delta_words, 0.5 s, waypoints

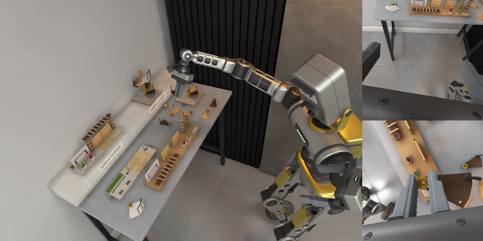R -117 842 1062, -31 90 -32, -72 0 69, 16. L 282 643 372, -65 57 50, 64 6 76, 110. Base. Camera 1153, -9 70 71, 99 12 0

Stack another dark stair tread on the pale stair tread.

R down 1 away 2 tipaway 0 close 16 L left 1 away 1 tipaway 0 B635481339
